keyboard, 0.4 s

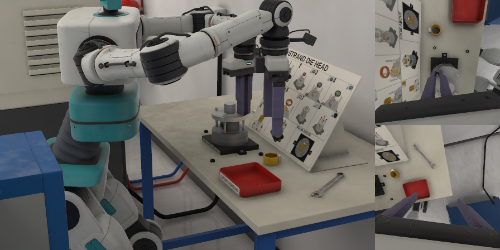R 196 482 1426, 0 100 0, 2 0 -100, 128. L 163 585 1842, 0 100 0, -85 0 -52, 12. Base. Camera 706, -1 32 95, 100 2 0

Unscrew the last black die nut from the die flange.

L> r1 q49 x12
